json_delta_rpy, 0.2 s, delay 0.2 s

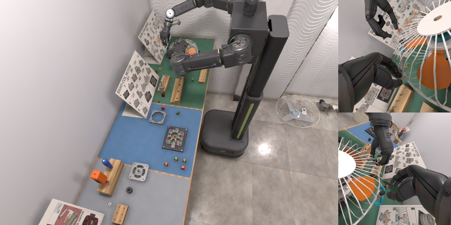R 574 -225 229, 2 6 -100, 27 96 6, 22, tips 12 22 105, 20 57 106, 5 57 105, -8 34 55, -18 33 50. L 512 -111 178, 8 1 -100, -88 46 -7, 22, tips 12 -21 105, 20 -56 106, 6 -56 105, -9 -35 55, -18 -34 49. Base. Camera 174 1001 1127, 21 -53 -82, -97 -23 -9

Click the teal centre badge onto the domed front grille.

{"right": {"position": {"x": -11.3, "y": -17.5, "z": 12.6}, "rotation": {"roll": -0.5, "pitch": 0.1, "yaw": -2.1}, "grip": 0.62, "thumb": {"thumb_x": 0.0, "thumb_y": -11.6, "thumb_z": 0.0}, "index": {"index_x": 0.0, "index_y": 11.7, "index_z": 0.0}, "middle": {"middle_x": 0.0, "middle_y": 11.8, "middle_z": 0.0}}, "left": {"position": {"x": 0.4, "y": 0.0, "z": 15.1}}}
